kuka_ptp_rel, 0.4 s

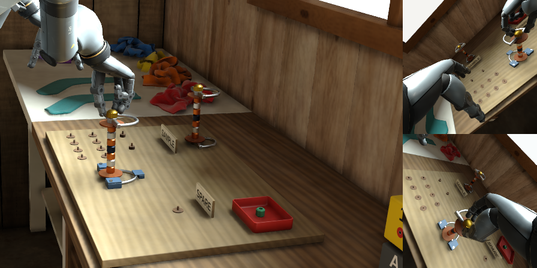R joints 128 48 -118 124 68 -38 88, 514 51 194, -1 -1 -100, 90 44 -1, 27, tips 17 25 124, 25 69 125, 6 69 124, -13 41 64. L joints 14 39 16 144 52 -115 23, 441 300 241, -1 0 -100, -99 16 1, 96, tips 17 13 122, 29 -106 123, 6 -107 125, -18 -107 121. Torso joints 671. Base. Camera 116 -1359 630, 39 87 -32, 92 -39 7

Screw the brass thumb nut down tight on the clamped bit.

R: PTP_REL {A1 -4.03, A2 3.62, A3 3.99, A4 -4.91, A5 29.25, A6 12.63, A7 -55.73}
R: GRIP(27.6)
R: SET_ring({ring_x 0.1, ring_y -0.3, ring_z 1.8})
L: PTP_REL {A1 0.63, A2 0.22, A3 -0.41, A4 -0.07, A5 0.08, A6 -0.32, A7 0.49}
SET_torso({t1 -1.8})
